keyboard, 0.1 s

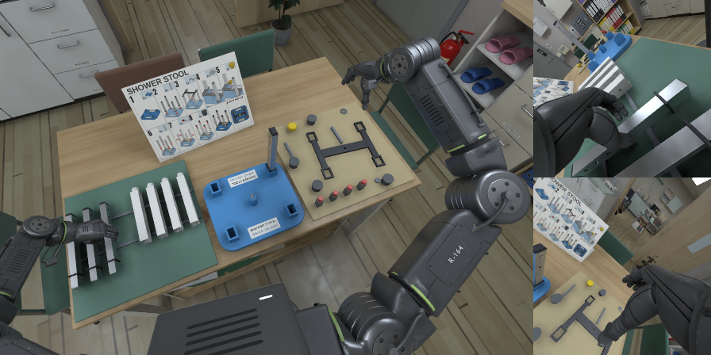R 246 533 540, 0 100 0, -39 0 92, 81, tips 13 -10 103, 18 89 104, 3 90 105, -11 90 102, -24 88 86. L -505 888 234, 1 100 0, -92 1 -39, 28, tips 13 -19 104, 20 -60 105, 5 -60 105, -8 -34 55, -18 -33 50. Base. Camera 1683, 2 88 47, 100 -2 0

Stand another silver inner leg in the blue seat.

L> f2 x8 thumb 0 -1 0 index 0 1 0 middle 0 1 0
